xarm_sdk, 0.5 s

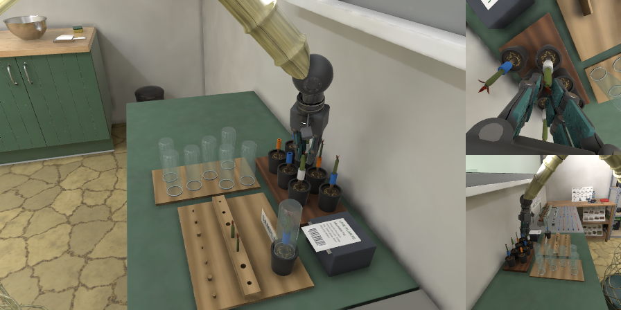R 824 -475 180, 22 2 -98, -11 99 0, 20. Base. Camera 133 -760 644, 66 51 -55, 62 -79 1
arm.set_servo_cartesian([824.0, -474.7, 180.4, -180.0, 12.7, -173.7])
arm.set_gripper_position(152)
base.move(0.0, 0.0, 0.0)

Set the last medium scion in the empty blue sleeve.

arm.set_servo_cartesian([824.2, -474.8, 179.8, -179.9, 12.7, -173.7])
arm.set_gripper_position(249)
base.move(-0.1, 0.0, 0.0)
